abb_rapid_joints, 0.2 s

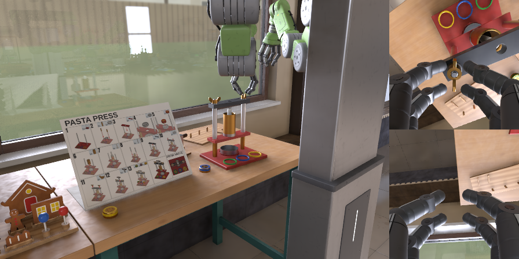R joints 38 22 67 37 123 154 -3, 535 -513 384, 24 -2 -97, 9 100 0, 22, tips 18 -19 146, 18 19 147, -18 19 147, -18 -19 147. L joints -50 34 47 30 56 -143 -15, 442 -239 283, 0 0 -100, 53 85 0, 21, tips 19 19 146, 18 -18 146, -18 -18 146, -18 18 146. Torso joints 828. Base. Camera -466 766 509, 75 -60 -28, -63 -78 -2
T_ROB_R: MoveAbsJ [38.0,22.4,67.5,37.4,123.1,153.7,-3.5], vmax, fine, tool0;
T_ROB_R: g_MoveTo 22.1;
T_ROB_R: Set_thumb [18.5,-19.1,146.1];
T_ROB_R: Set_index [18.4,19.0,146.7];
T_ROB_R: Set_middle [-18.4,19.4,146.7];
T_ROB_R: Set_ring [-18.4,-18.8,146.5];
T_ROB_L: MoveAbsJ [-50.3,33.5,47.2,29.8,56.5,-143.0,-15.2], vmax, fine, tool0;
T_ROB_L: g_MoveTo 20.9;
T_ROB_L: Set_thumb [18.5,19.0,145.7];
T_ROB_L: Set_index [18.4,-17.9,145.8];
T_ROB_L: Set_middle [-18.4,-17.6,145.7];
T_ROB_L: Set_ring [-18.4,17.8,145.7];
Set_torso [828.3];
Set_base [0.0,0.0,0.0];

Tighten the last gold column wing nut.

T_ROB_R: MoveAbsJ [38.0,22.3,67.5,37.4,123.1,153.7,-3.5], vmax, fine, tool0;
T_ROB_R: g_MoveTo 22.6;
T_ROB_R: Set_index [18.4,18.5,146.7];
T_ROB_R: Set_middle [-18.4,19.2,146.6];
T_ROB_R: Set_ring [-18.4,-19.9,146.3];
T_ROB_L: MoveAbsJ [-50.4,32.9,46.2,30.9,55.4,-141.6,-16.2], vmax, fine, tool0;
T_ROB_L: g_MoveTo 1.8;
T_ROB_L: Set_thumb [18.5,13.3,144.3];
T_ROB_L: Set_index [18.4,-10.2,143.3];
T_ROB_L: Set_middle [-18.4,-10.0,143.2];
T_ROB_L: Set_ring [-18.4,10.2,143.2];
Set_base [0.2,-0.1,0.0];
